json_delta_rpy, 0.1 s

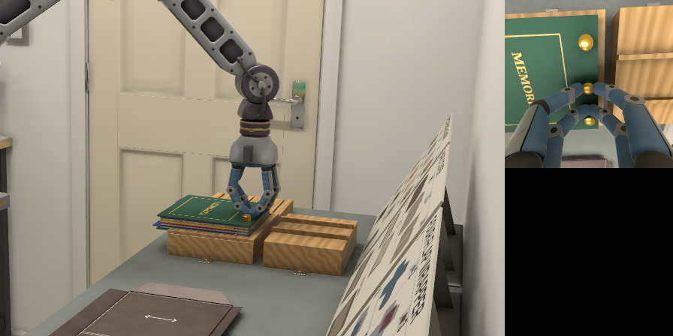R 542 -553 908, 0 0 -100, -1 -100 0, 11, tips 18 -14 146, 18 13 146, -18 5 145, -18 -5 145. Camera -889 -939 1304, 94 26 -21, 27 -96 4

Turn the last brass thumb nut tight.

{"arm": {"position": {"x": 0.2, "y": 0.3, "z": 0.6}, "rotation": {"roll": 0.4, "pitch": -0.2, "yaw": -1.0}, "grip": 0.00}}
